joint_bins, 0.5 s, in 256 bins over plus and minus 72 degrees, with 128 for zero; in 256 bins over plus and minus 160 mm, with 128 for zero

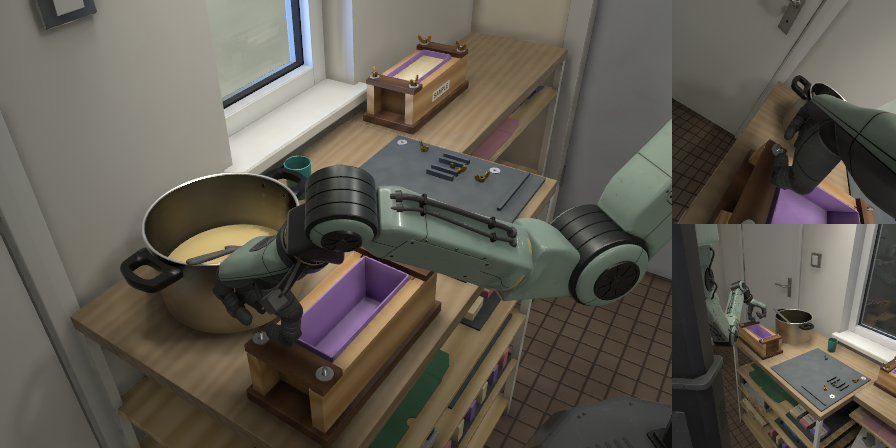R joints -1 33 87 -28 -95 43, 742 -71 120, 0 0 -100, 64 -77 0, 15, tips 22 32 129, 23 81 131, 8 52 89, -14 48 79. Torso joints 582. Base. Camera 757 498 703, -17 -78 -60, -97 24 -4

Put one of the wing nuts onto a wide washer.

137 117 154 126 115 122 39 128 128 128 128 128 128 128 128 128 128 128 128 128 128 128 128
